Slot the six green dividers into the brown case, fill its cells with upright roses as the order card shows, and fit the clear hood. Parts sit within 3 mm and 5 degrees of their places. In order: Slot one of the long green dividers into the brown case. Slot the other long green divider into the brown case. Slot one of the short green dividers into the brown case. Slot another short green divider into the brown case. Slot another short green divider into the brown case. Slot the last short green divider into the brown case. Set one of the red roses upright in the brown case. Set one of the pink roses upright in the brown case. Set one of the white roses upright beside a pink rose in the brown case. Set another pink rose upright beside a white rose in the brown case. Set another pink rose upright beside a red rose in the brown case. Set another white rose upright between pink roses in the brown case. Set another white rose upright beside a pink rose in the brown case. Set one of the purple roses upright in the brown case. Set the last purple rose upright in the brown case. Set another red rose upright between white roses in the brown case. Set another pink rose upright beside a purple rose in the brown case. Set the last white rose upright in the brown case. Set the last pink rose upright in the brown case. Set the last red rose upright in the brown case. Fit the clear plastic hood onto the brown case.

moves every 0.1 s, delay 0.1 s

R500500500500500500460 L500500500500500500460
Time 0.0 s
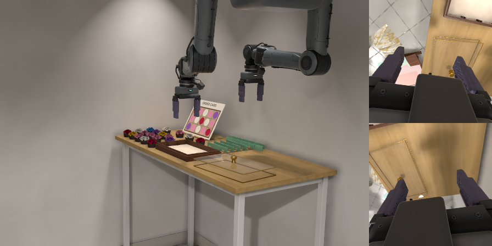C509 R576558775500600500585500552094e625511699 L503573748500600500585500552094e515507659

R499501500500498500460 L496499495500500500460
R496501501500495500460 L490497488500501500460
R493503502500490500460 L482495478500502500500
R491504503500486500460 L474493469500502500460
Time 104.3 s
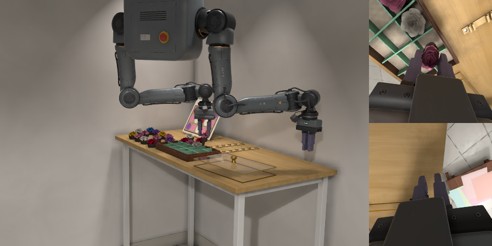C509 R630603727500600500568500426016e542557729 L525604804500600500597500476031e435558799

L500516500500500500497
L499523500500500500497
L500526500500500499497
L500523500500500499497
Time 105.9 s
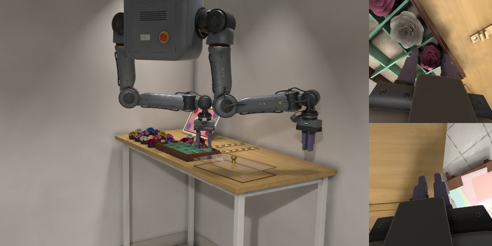C509 R630603727500600500568500426016e542557729 L525618804500600500597500476051e434558800

hold
L500499500
L500490500
L499482502
L491482512
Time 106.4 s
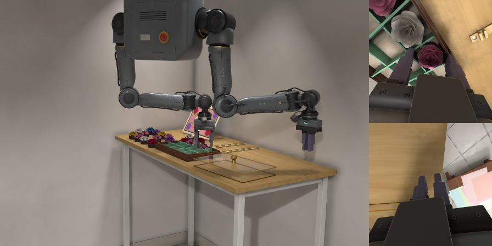C509 R630603727500600500568500426016e542557729 L525616804500600500597500476060e434558800

L481487523
L472493532
L468499538
L467501540
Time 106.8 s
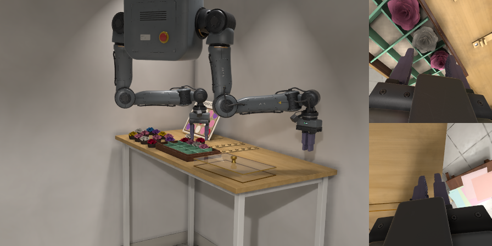C509 R630603727500600500568500426016e542557729 L517610813500600499597500476060e428558798

L468501540e484498487
L468501540e489498486
L468501540e493498487
L467501540e497499488
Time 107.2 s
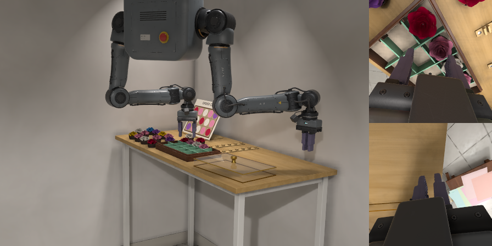C509 R630603727500600500568500426016e542557729 L502611831500600499597499476060e421557792

L467500540501500500500e502499489
L468500540
L468501540
L468501540
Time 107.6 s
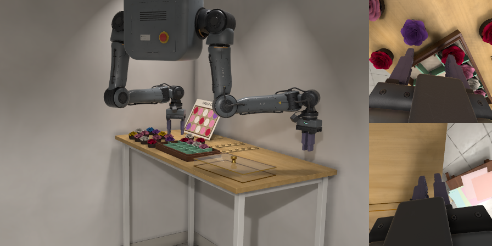C509 R630603727500600500568500426016e542557729 L487611848501600500597499476060e422556787

L468500540
L468501541
L468501541
L468500540
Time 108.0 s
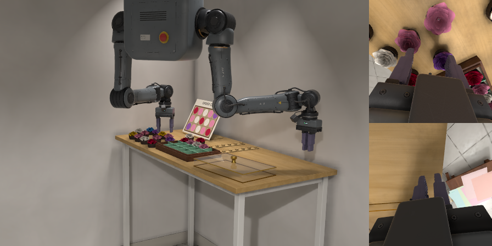C509 R630603727500600500568500426016e542557729 L473611866501600500597499476060e429557788

L467500540
L467500540
L468500540
L472500536
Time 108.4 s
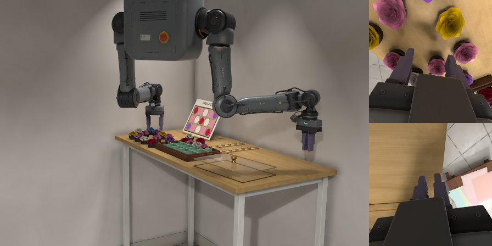C509 R630603727500600500568500426016e542557729 L456612886501600500597499476060e435558801

L476500530
L482500522
L488500515
L492500509
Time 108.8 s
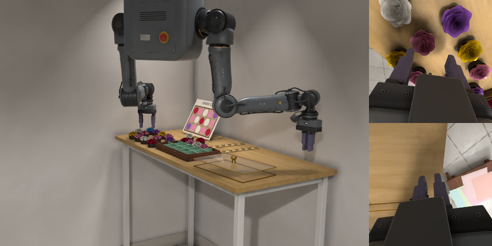C509 R630603727500600500568500426016e542557729 L446612898501600500597499476060e435557810

L495500505
hold
L500500501
hold
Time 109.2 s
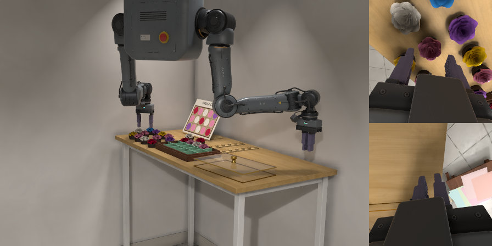C509 R630603727500600500568500426016e542557729 L444612900500600500597500476060e435557811

hold
hold
L499509500500500500497
L499518501
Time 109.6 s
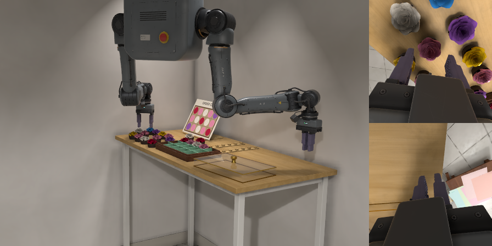C509 R630603727500600500568500426016e542557729 L444612900500600500597500476060e434557811

L499519500
L500516500
L500510500500500500497
L500503500
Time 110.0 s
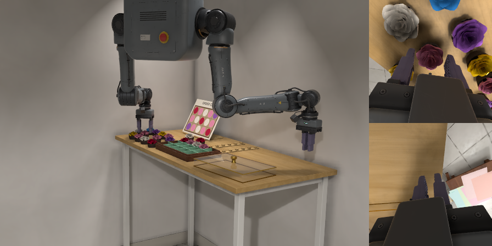C509 R630603727500600500568500426016e542557729 L444620900500600500597500476054e432557812

L500500500500500500497
hold
L500500500500500500497
hold
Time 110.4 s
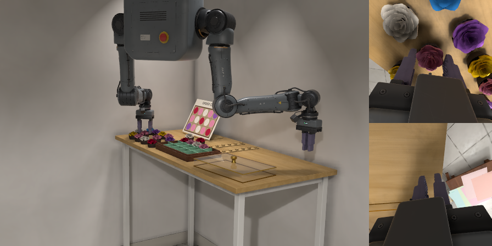C509 R630603727500600500568500426016e542557729 L444620900500600500597500476049e432557812

L500500500500500500497
hold
L500500500500500500497
L500498500500500500497
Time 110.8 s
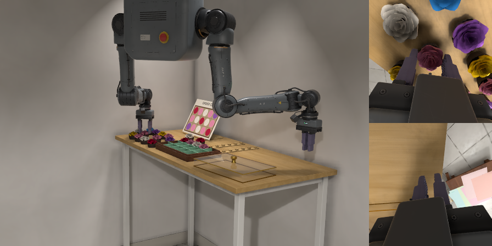C509 R630603727500600500568500426016e542557729 L444620900500600500597500476046e432557812

L500490500500500500497
L500481500500500500497
L502469498500500500497
L505461493500500500497
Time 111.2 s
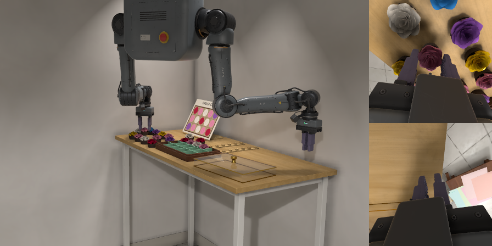C509 R630603727500600500568500426016e542557729 L444614900500600500597500476044e433557812

L513470481500500500497
L522485467500500500497
L526495459499500500497
L527500457499500500497e499500466
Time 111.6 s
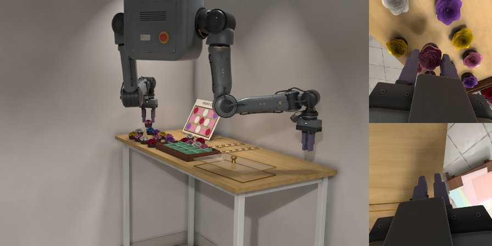C509 R630603727500600500568500426016e542557729 L451603890500600500597500476041e437558804

L528501458500500500497e495498467
L528501458500500500497e491497469
L528502458500500500497
L528502459500500500497
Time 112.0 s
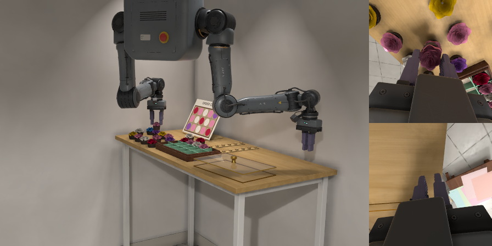C509 R630603727500600500568500426016e542557729 L464603871500600500597500476039e435557789

L527501459499500500497
L528501459499500499497
L528501459500500499497
L526501460500500500497
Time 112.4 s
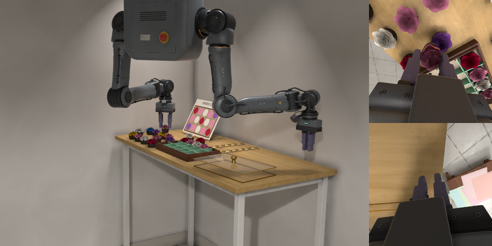C509 R630603727500600500568500426016e542557729 L477604853500600500597500476037e426556781

L523501464499500500497
L520501471499500499497
L515501479500500499497
L510501485500500500497
